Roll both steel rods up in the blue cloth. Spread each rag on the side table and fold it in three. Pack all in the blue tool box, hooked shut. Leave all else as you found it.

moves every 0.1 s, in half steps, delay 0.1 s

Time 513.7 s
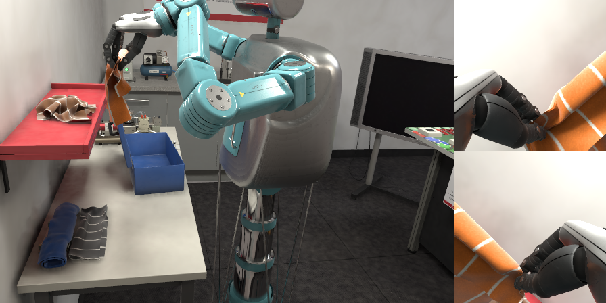C522 R426548539460591491411459481000t516539625i522553626m503550625e447529616 L437548486460591493590541514000t515463625i522448626m504447626e492558437

R521566538e504506535 L521568538e511488490
R510568533501502498500e497526527 L510570533501500498500e507492494
R504572530 L505572528e502504501
R503576528 L506576527501498498500
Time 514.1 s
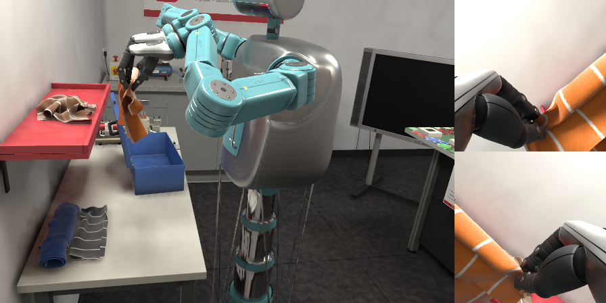C522 R430562547460591491411459482000t516539625i522553626m503550625e448529624 L441562494459591493590541516000t515463625i522448626m504447626e496555434

R506580527 L507582525
R505584524 L504584521
R502582521500502500500 L503584519
R501582518e495546507 L504584517e501542507
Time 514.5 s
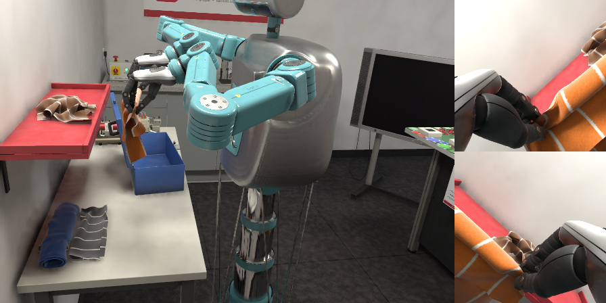C522 R431579552460591492411459482000t516539625i522553626m503550625e447539629 L442579499460591493590541517000t515463625i522448626m504447626e494563436

R502582516e498542505 L502582514499498502500
R501582513501500503500e497546501 L500580511498498504500e501524507
R498580510500502504500e496550498 L498580510498500504500e515552506
R494580508499502506500e499552497 L494580508499500506500e523568508
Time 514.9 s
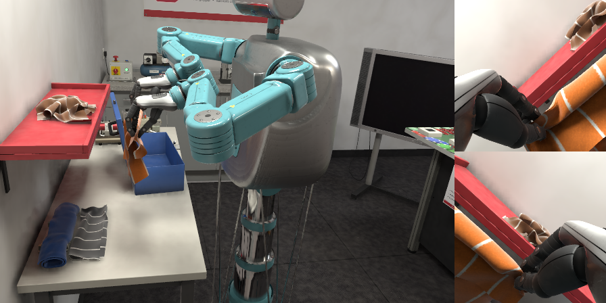C522 R431596555459591492411458483000t516539625i522553626m503550625e446549630 L442596501458590492589543517000t515463625i522448626m504447626e495571437

R490582507499500508500 L490584507499500506500
R486580507499498508500 L486582507499500508500
R485578509499500506500 L484580506499500508500
R486568507499500506500 L485568504498500505500
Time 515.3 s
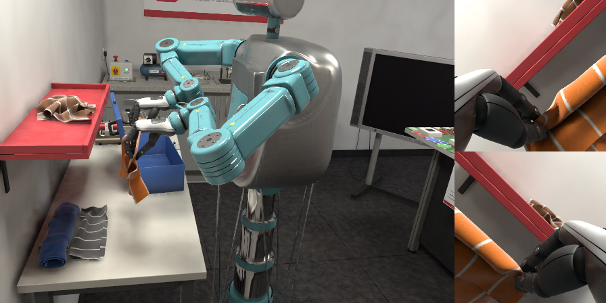C522 R429613557454588492413453483000t516539625i522553626m503550625e446560630 L439613503454588491587547517000t515463625i522448626m504447626e499583439

R488556503498500505500 L488554501498500505500
R490540502498500504500 L491540500e505514504
R493526501 L493526501501500503500e501506503
R496512500 L496512500
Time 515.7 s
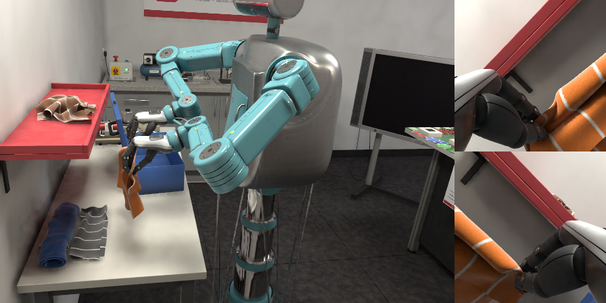C522 R426624558451587491415450484000t516539625i522553626m503550625e447568630 L437624504451587490585550516000t515463625i522448626m504447626e501589441

hold
hold
hold
hold
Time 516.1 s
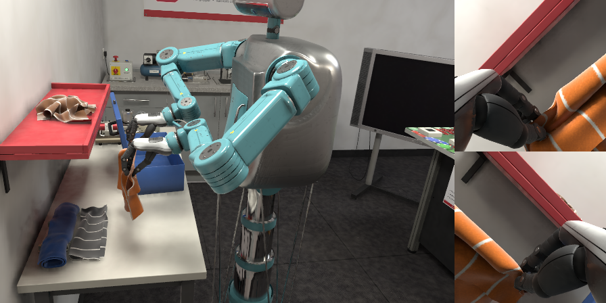C522 R426625557451587491415450484000t516539625i522553626m503550625e447569630 L437625504451586490585550517000t515463625i522448626m504447626e501590442

hold
hold
hold
hold
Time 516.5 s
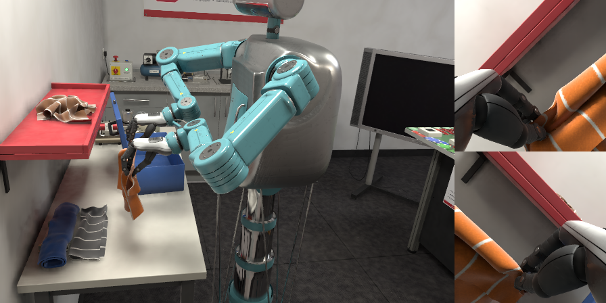C522 R426625557451587491415450484000t516539625i522553626m503550625e447569630 L437625504451587490585550517000t515463625i522448626m504447626e501590442

hold
R494508499 L493506497
R487514499 L486514496499500497500
R482524496502500496500 L480524496500502496500
R477530497501498494500 L476530494501502494500
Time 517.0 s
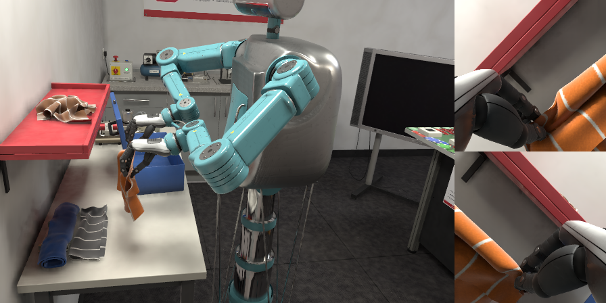C522 R425626557451587491415450484000t516539625i522553626m503550625e447569630 L435626503451587490585550517000t515463625i522448626m504447626e501590442

R474536495501498494500e500504500 L473536492502500495500
R471540496501500494500e499506493 L470540493502500495500
R472544494501500492500e500510491 L472544494501500492500
R474546495501500492500e501512492 L475546493502500490500
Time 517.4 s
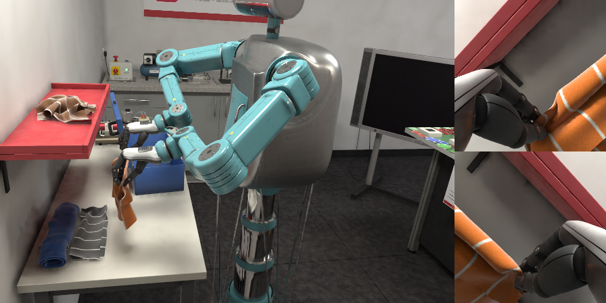C522 R420634556455589491413454483000t516539625i522553626m503550625e447571629 L430634502455589491587546516000t515463625i522448626m504447626e500591443

R474546495502500490500e501512492 L474546495502500490500
R476546496501500487500e501510492 L475546493503500488500
R481548498502500486500e501512492 L482548496504500486500
R489548500502500486500e501512492 L490548498504500486500
